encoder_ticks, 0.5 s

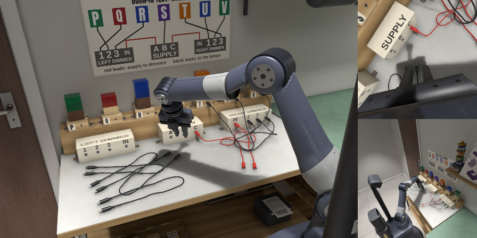R joints -35 40 63 -26 72 83, 566 244 105, 33 -28 -90, -65 -76 0, 24. Torso joints 377. Base. Camera -345 546 621, 86 -28 -43, -33 -94 -5
1647,2498,2770,1753,2870,2990,24,377,0,0,2048

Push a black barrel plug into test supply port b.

1610,2567,2662,1758,2985,3147,24,377,0,0,2048
